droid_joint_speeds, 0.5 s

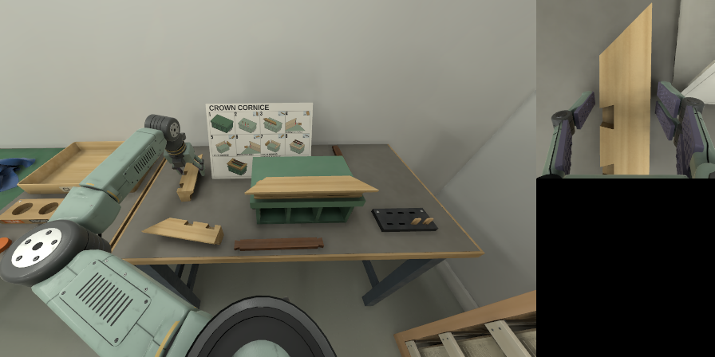R joints -67 91 84 82 95 78 -17, 832 257 855, 32 1 -95, 2 -100 0, 78. Torso joints 617. Base. Camera 238 -7 1351, 72 -6 -69, -8 -100 0

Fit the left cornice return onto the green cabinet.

[0.00, 0.00, 0.00, 0.00, 0.00, 0.00, 0.00, 0.85, 0.000, 0.000, 0.000, 0.000]
